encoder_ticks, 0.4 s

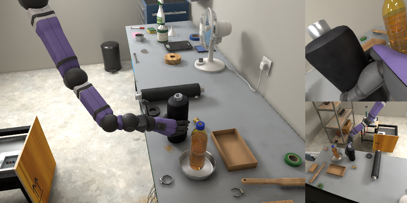R joints 55 31 42 -57 -9 59, 551 -305 110, 65 65 -40, 71 -70 1, 81, tips 17 -4 123, 21 94 122, 4 90 124, -12 94 121, -28 90 104. Torso joints 361. Base. Camera 344 -1125 812, 9 81 -58, 99 -14 -4
2673,2395,2521,1400,1947,2719,81,17,-4,123,21,94,122,4,90,124,-12,94,121,-28,90,104,361,0,0,2048

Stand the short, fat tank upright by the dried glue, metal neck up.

2673,2394,2519,1400,1947,2720,88,17,-9,122,21,97,120,4,94,124,-12,97,121,-28,93,103,361,0,0,2048
